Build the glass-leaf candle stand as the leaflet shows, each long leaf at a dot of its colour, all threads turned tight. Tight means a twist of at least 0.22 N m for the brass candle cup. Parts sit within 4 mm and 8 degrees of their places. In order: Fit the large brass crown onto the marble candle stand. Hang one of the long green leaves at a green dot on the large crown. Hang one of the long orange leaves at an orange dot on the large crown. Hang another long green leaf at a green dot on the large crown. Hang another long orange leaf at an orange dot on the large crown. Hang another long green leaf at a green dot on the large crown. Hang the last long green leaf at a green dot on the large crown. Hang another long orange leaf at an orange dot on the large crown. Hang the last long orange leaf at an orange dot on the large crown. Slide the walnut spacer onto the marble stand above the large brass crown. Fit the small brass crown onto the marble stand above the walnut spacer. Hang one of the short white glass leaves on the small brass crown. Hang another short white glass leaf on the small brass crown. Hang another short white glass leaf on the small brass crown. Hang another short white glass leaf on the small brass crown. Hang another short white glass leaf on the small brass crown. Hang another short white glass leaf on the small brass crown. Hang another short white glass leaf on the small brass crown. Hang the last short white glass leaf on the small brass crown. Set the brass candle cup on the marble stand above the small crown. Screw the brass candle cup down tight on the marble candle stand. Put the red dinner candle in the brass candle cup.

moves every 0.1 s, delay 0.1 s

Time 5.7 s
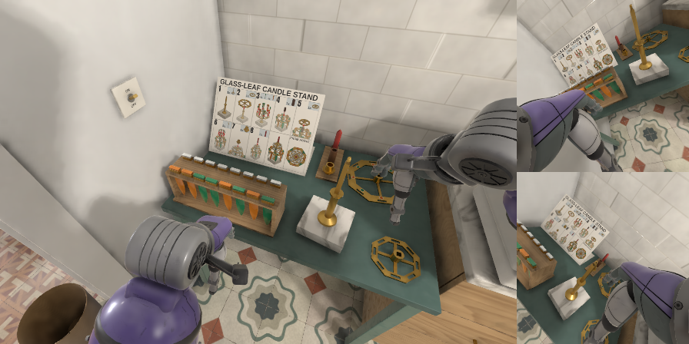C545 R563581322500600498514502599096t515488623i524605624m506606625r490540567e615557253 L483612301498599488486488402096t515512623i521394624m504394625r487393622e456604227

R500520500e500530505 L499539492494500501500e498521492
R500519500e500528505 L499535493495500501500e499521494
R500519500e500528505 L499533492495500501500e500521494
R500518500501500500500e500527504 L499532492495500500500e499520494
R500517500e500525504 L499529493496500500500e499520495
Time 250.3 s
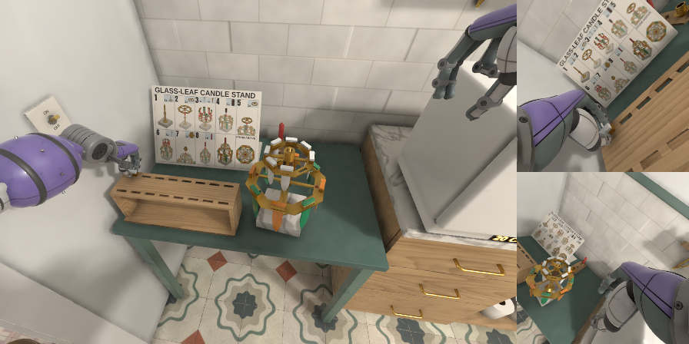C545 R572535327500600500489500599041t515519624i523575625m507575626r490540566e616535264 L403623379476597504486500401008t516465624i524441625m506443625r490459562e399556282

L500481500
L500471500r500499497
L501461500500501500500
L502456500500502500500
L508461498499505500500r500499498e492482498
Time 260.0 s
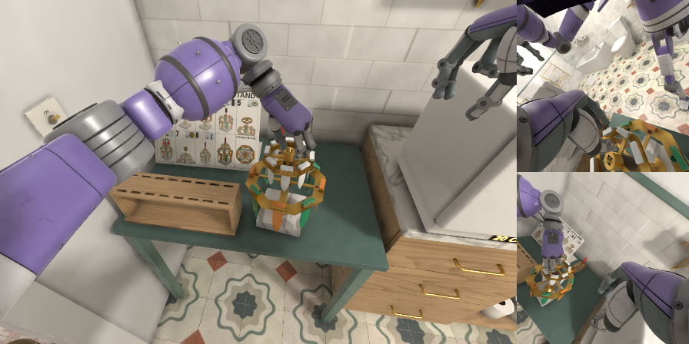C545 R572535327500600500489500599041t515519624i523575625m507575626r490540566e616535264 L518579355517598513423505563028t515474625i524432625m506432626r490460566e448545312

L479500501497482499500
L479501501497482500500e466505492
L479502501498482500500
L479502502498482500500
L479502502497482500500
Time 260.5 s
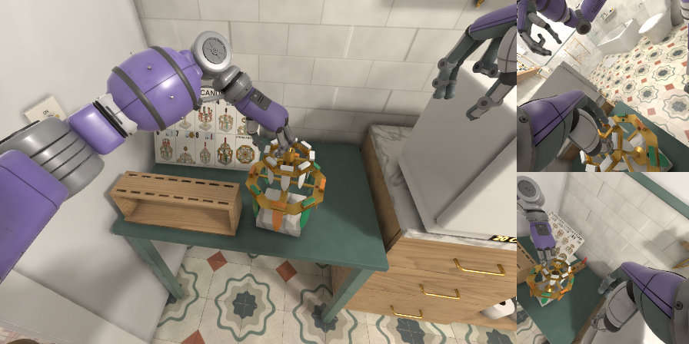C545 R572534327500600500489500599041t515519624i523575625m507575626r490540566e616535264 L506580355512598514406507533028t515474625i524432625m506432626r490460566e430548307

L479503501497482500500
L479504501498482500500
L480504501498483499500
L480504502498483499500
L480506502497482500500
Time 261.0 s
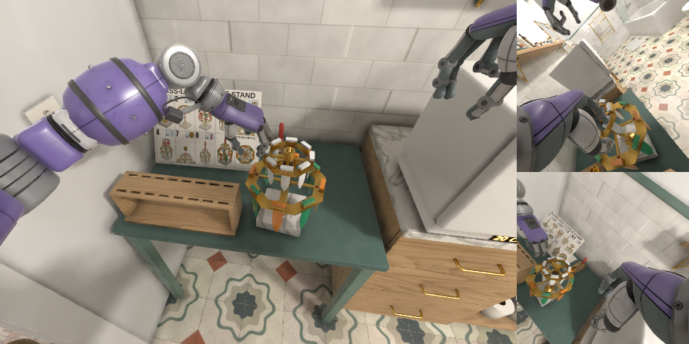C545 R572534327500600500489500599041t515519624i523575625m507575626r490540566e616535264 L495582356509599513400509499028t515474625i524432625m506432626r490460566e417550300

L480507502497482500500
L481508501498482500500
L481509501498482500500e482497488
L481510502497482500500
L481509502497482500500
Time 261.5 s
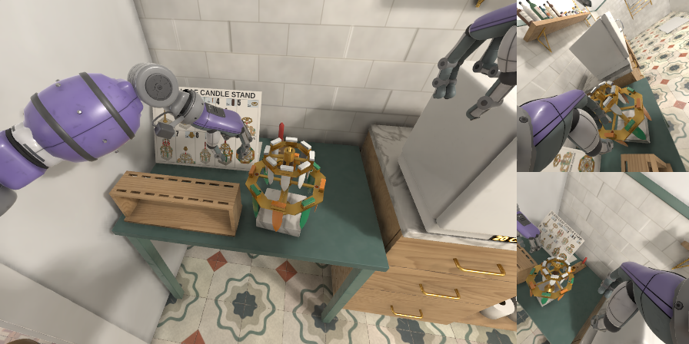C545 R572534327500600500489500599041t515519624i523575625m507575626r490540566e616535264 L483587357504599509408508461028t515474625i524432625m506432626r490460566e407550294

L482510501498482500500
L481511502498481500500
L481510502497481500500
L480510501497481501500
L481510501498482500500
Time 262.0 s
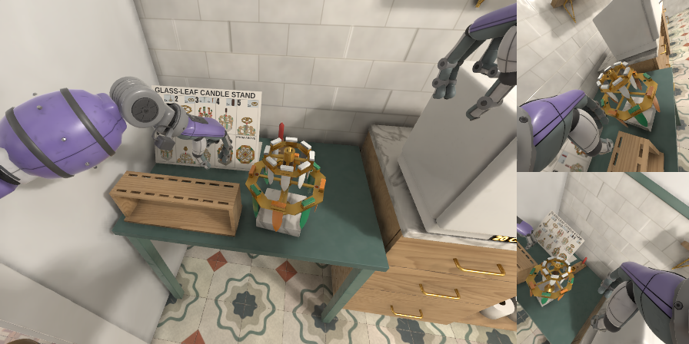C545 R572535327500600500489500599041t515519624i523575625m507575626r490540566e616535264 L473592357501600506425505434028t515474625i524432625m506432626r490460566e401550288

L481510502498482500500
L481510502498482500500
L481510502497482500500
L482510502497483500500
L486507501498486501500
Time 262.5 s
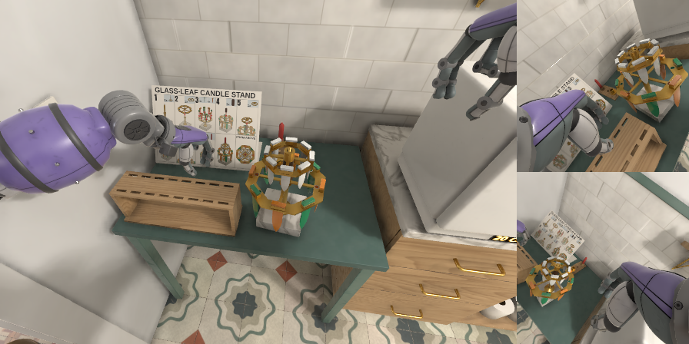C545 R572534327500600500489500599041t515519624i523575625m507575626r490540566e616535264 L463598358501600501452501412028t515474625i524432625m506432626r490460566e397551283

L490505501499490501500
L494503501500494500500
L497502500500497500500
hold
hold
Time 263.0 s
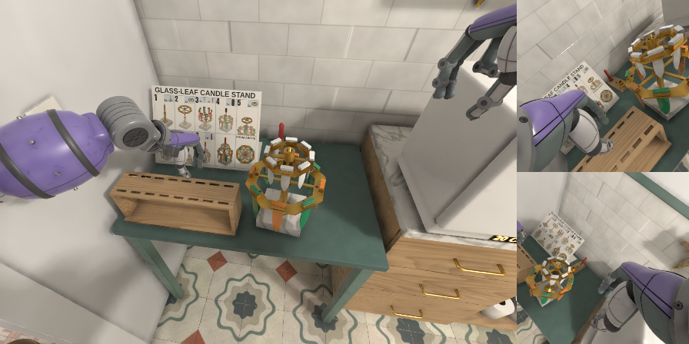C545 R572534327500600500489500599041t515519624i523575625m507575626r490540566e616535264 L460599358500600500462500408028t515474625i524432625m506432626r490460566e397552282

L500500500
B501500499
B503503494
B507509485
B511515474
B516520464
B520525455
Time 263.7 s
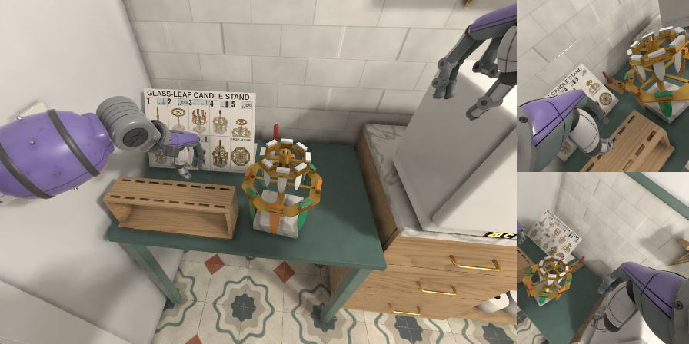C545 R572534327500600500489500599041t515519624i523575625m507575626r490540566e615535264 L460599358500600500462500408028t515474625i524432625m506432626r490460566e397552286

B523529449
B526532444
B528533440
B528533440
B526532442
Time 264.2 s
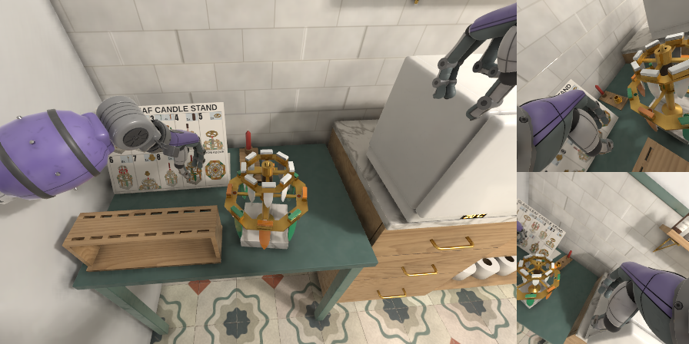C545 R572534327500600500489500599041t515519624i523575625m507575626r490540566e616535263 L460599358500600500461500408028t515474625i524432625m506432626r490460566e397552287

B525530445
B522526451
B519524457
B515519467
B511513476
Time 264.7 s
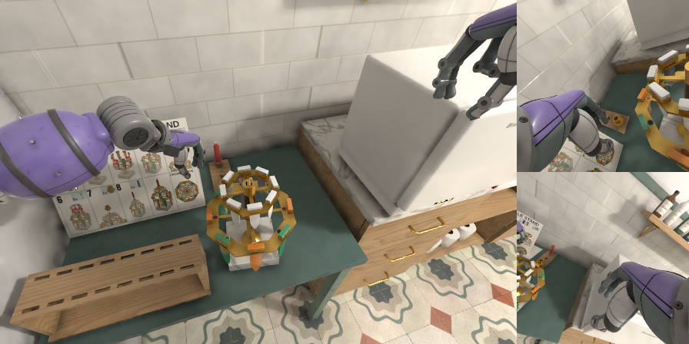C546 R572535327500600500489500599041t515519624i523575625m507575626r490540566e616535263 L460599358500600500461500408028t515474625i524432625m506432626r490460566e397552284

B506507486
hold
hold
hold
hold
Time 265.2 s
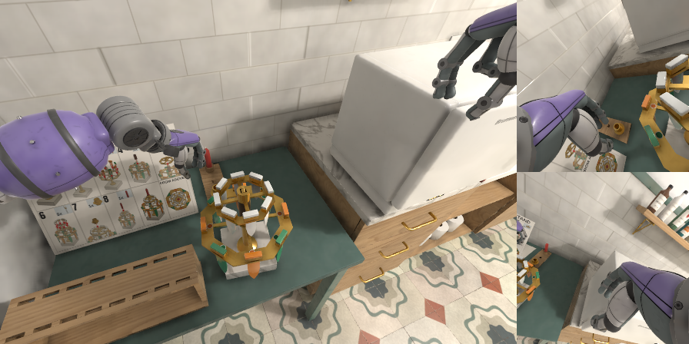C545 R572534327500600500489500599041t515519624i523575625m507575626r490540566e616535264 L460599358500600500461500408028t515474625i524432625m506432626r490460566e397552283

hold
hold
hold
hold
R500505501e500505502 L500505500e501507500
R500513502499500500500e500514505 L500513499499500500500e501517500
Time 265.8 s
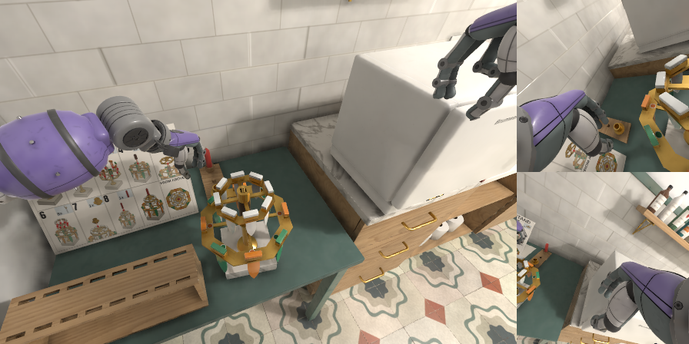C545 R572535327500600500489500599041t515519624i523575625m507575626r490540566e616535264 L460600358500600500462500408028t515474625i524432625m506432626r490460566e397552282

R500519502e500522509 L500520499e500526502
R500522501499500500500e501527510 L500523499499500500500e499531502
R500525500e502529509 L500525499e499533502
R500525499e502529507 L499525500e499532501
R500524499e501528506 L500524500e500530501
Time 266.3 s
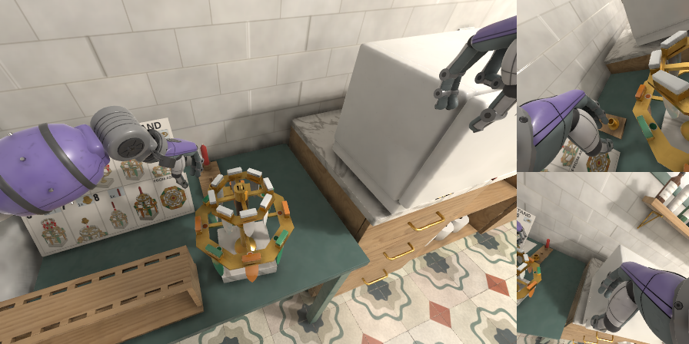C545 R571536321500600498489502599041t515519624i523575625m507575626r490540566e616540262 L459601351500600498461498408028t515474625i524432625m506432626r490460566e396558276

R500518500e501523507 L500519501e500526502
R500517500e501522507 L500517501e500525502
R500519499e501523506 L500518500e500525501
R500518499e501521505 L501517500e500524501
R500518500e501520504 L500517500e500523501
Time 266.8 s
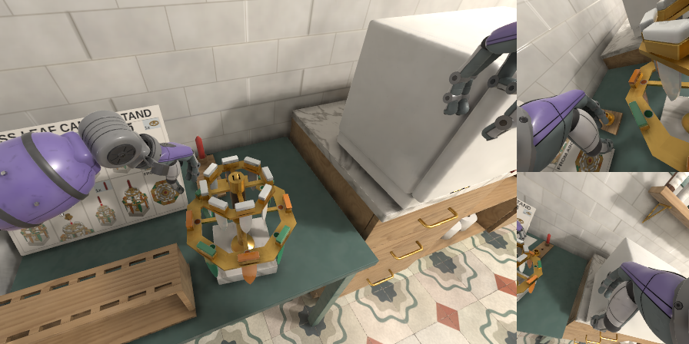C545 R570535316500600498489502599041t515519624i523575625m507575626r490540566e616539260 L458600346500600499461499408028t515474625i524432625m506432626r490460566e395560272

R500517500e500520504 L500517501e500523501
R500516500e500519504 L500517501501500500500e500522501
R499518500501500500500e501520503 L500518500e500523500
R500520499e501522502 L500519500e500524500
R500518499e501520503 L500518501e501523501
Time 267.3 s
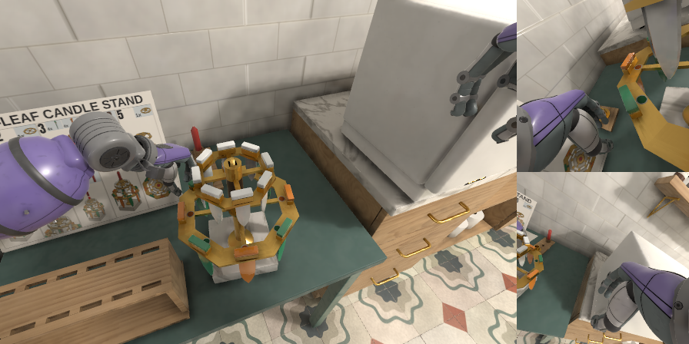C545 R570533313500600499489501599041t515519624i523575625m507575626r490540566e615539259 L458598343500600499461499408028t515474625i524432625m506432626r490460566e395561269

R500519500e501520503 L500519501e501525500
R500516500e500519504 L501517500e502525500
R500512499e500515505 L501512500501500500500e501521501
Re500508503 Le501513500
hold
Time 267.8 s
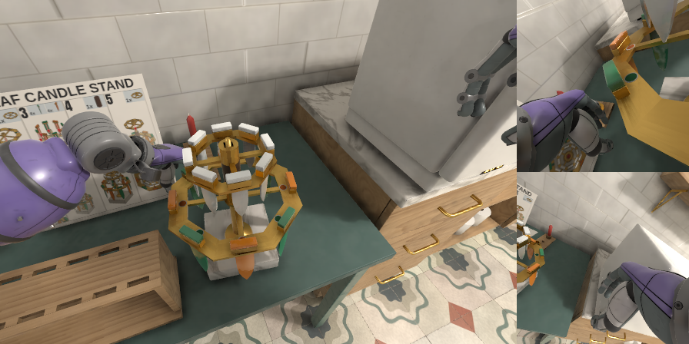C545 R569531310500600499489501599041t515519624i523575625m507575626r490540566e615537259 L457596341500600500462500408028t515474625i524432625m506432626r490460566e395562267

R500500500501500500500
hold
hold
hold
Le497494501
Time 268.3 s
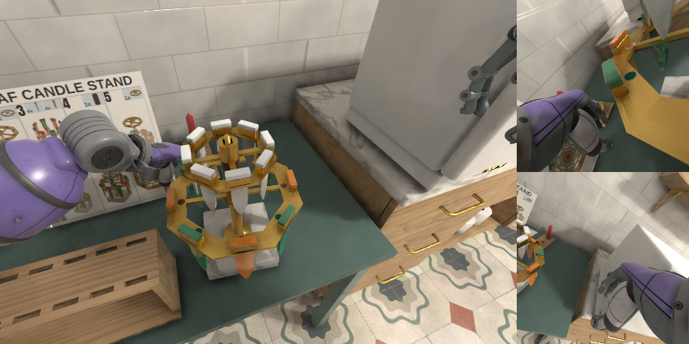C545 R569531310500600500489500599041t515519624i523575625m507575626r490540566e615537258 L458595341500600500461500408028t515474625i524432625m506432626r490460566e395562267

Le492483504
Le490477505
Le491475505
Le493476505
Le494478505
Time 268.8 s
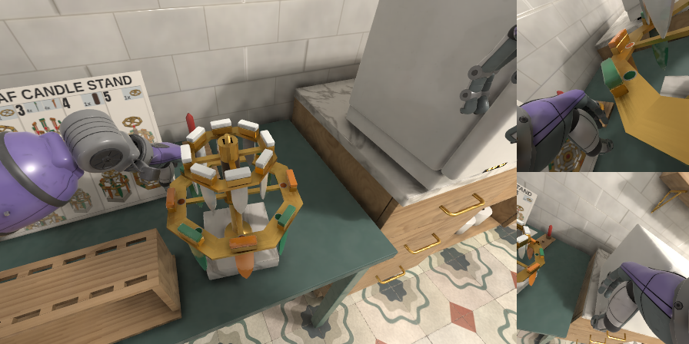C545 R569531310500600500489500599041t515519624i523575625m507575626r490540566e615537258 L457596341500600500462500408028t515474625i524432625m506432626r490460566e391551269

Le496480505
Le497480505
Le497482504
Le498483504
Le499484504
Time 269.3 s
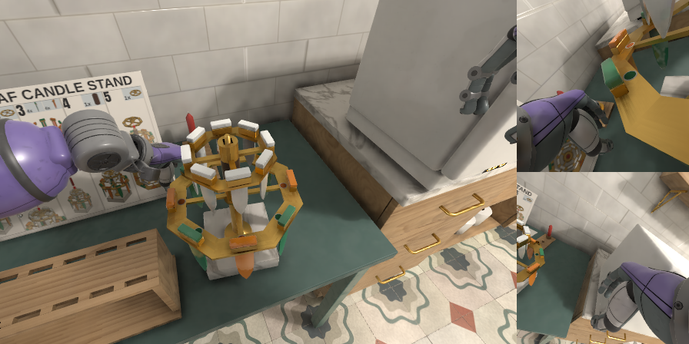C545 R569531310500600500489500599041t515519624i523575625m507575626r490540566e615537258 L457595341500600500462500408028t515474625i524432625m506432626r490460566e389540272

hold
hold
hold
L500494500500502500500t500505500i500495501m501495500
L500486500500504500500t500509500i500491501m501491500
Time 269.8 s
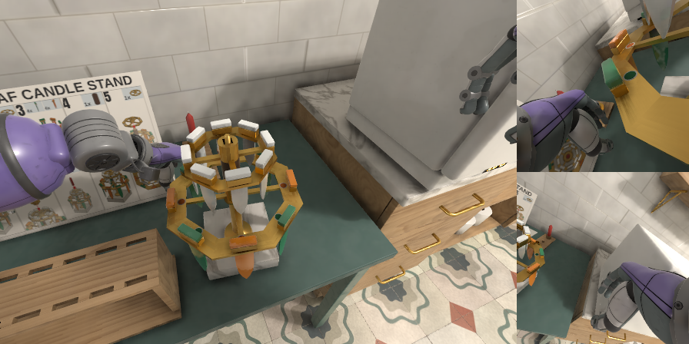C545 R569531310500600500489500599041t515519624i523575625m507575626r490540566e615537258 L457595341500600500461500408028t515475625i524432625m506432626r490460566e389538272

L500474500500506500500i500492500
L500464500500508500500
L500454500500511500500
L500451501500512500500e500484502
L501454505499513500500e502485506
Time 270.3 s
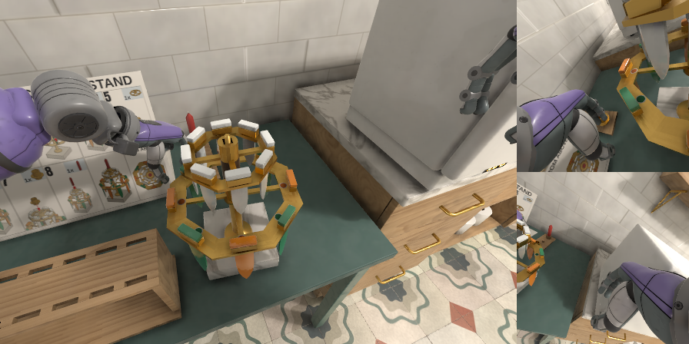C545 R569531310500600500489500599041t515519624i523575625m507575626r490540566e615537258 L457577341500600501448501415045t515483625i524423625m507423626r490460566e387531272

L502462510499513500500
L505477520500512500500
L507491530500512500500
L508508537499513500500
L509522537500513500500
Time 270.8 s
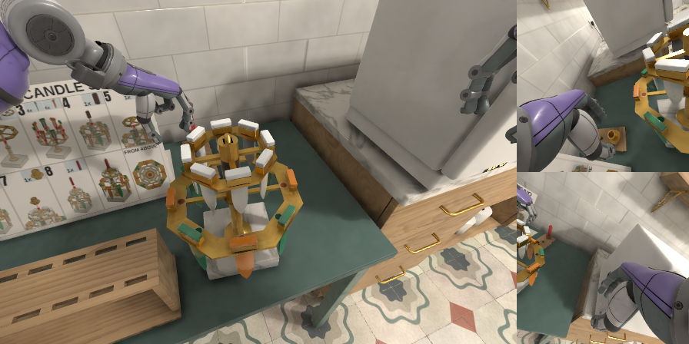C545 R569531310500600500489500599041t515519624i523575625m507575626r490540566e615537258 L460563351500600500429500430046t515483625i524423625m507423626r490460566e395530283

L508534532501512500500
L506541526501512500500
L503544518501510500500e517516512
L502543512501508500500e514515509
L501538507501505501500
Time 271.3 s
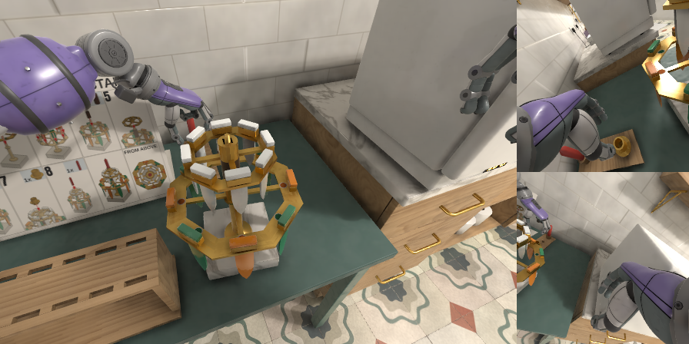C545 R569531310500600500489500599041t515519624i523575625m507575626r490540566e615537258 L463585366501600500415500448046t515483625i524423625m507423626r490460566e406538291

L501531503500503501500
L500519501
L500511500
L500505500
hold
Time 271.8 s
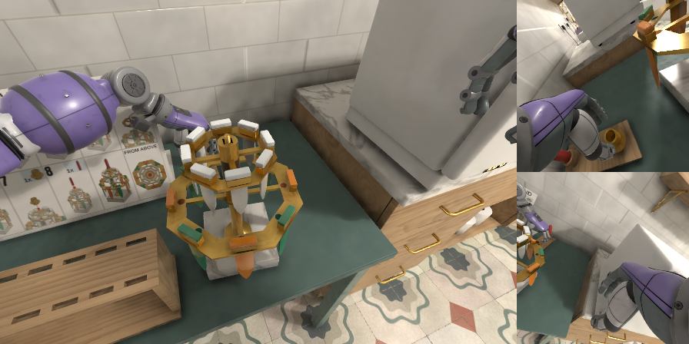C545 R569531310500600500489500599041t515519624i523575625m507575626r490540566e615537258 L463595367500600500413500450046t515483625i524423625m507423626r490460566e408543292

L500500500
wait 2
L500502500
L500506500
L500510500
L500513501501499499500
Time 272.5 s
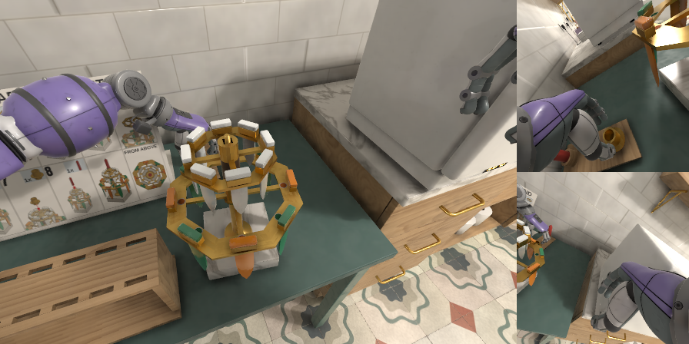C545 R569531310500600500489500599041t515519624i523575625m507575626r490540566e615537258 L463597367500600500413500450046t515483625i524423625m507423626r490460566e409544292

L500512501
L500510500
L500507500
L500504500
hold
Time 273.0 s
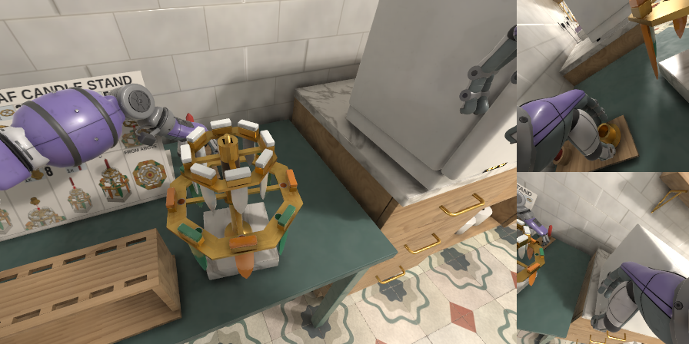C545 R569531310500600500489500599041t515519624i523575625m507575626r490540566e615537258 L463602367501600501414501449046t515483625i524423625m507423626r490460566e409546292

hold
hold
L499501500500501501500t500495500i500505500m500505500
Lt500493500m500506500
L500501500i500505500m500506500
Lt500495500i500505500m500506500
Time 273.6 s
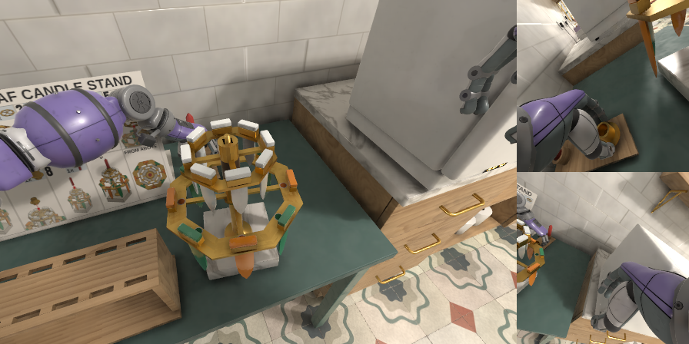C545 R569531310500600500489500599041t515519624i523575625m507575626r490540566e615537258 L463603367500600501413500450036t515478625i524427625m507428626r490460566e409546292

Lt500496500i500505500m500506500
Lt500496500i500505500m500506500
Lt500495500i500505500m500506500
Lt500499500i500505500m500501499
Lt500496499i500502500m499503499
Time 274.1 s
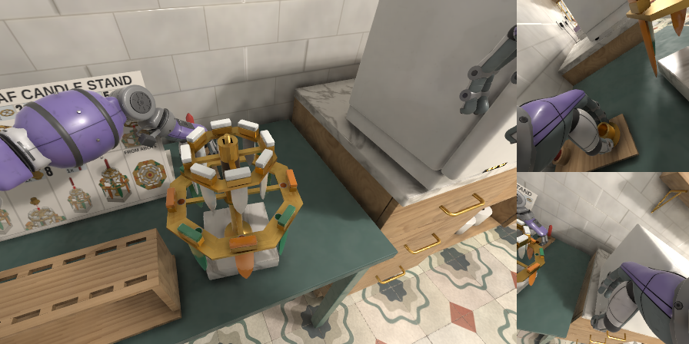C545 R569531310500600500489500599041t515519624i523575625m507575626r490540566e615537258 L463603367500600501413500450025t515474625i524434626m507435626r490460566e409546292

Lt501489497i499504498m499506497r500500498
Lt501486496i499505498m500507497r500500497
Lr500500497
L500498500i499506499m500507498r500500497
L500494500r500500497
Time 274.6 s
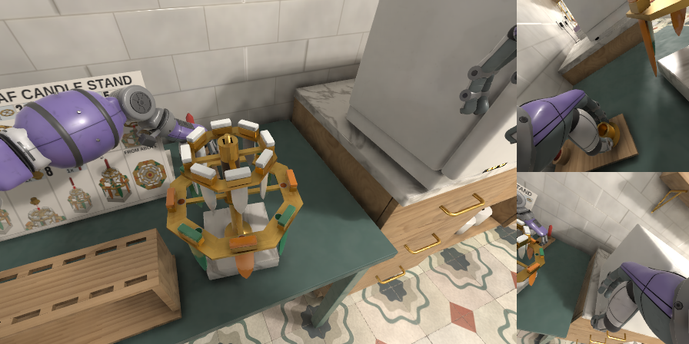C545 R569531310500600500489500599041t515519624i523575625m507575626r490540566e615537258 L463603367500600501413500450023t515472624i524434625m507435625r490460563e409546292

L501486500r500500497
L501478499500499500500
L502470497499496500500r500499497e493485499
R500500500 L503464494499492500500t501486496i499507498m500508497e489480497
L505462490500488500500t501484496i499508498m500509497r500499498
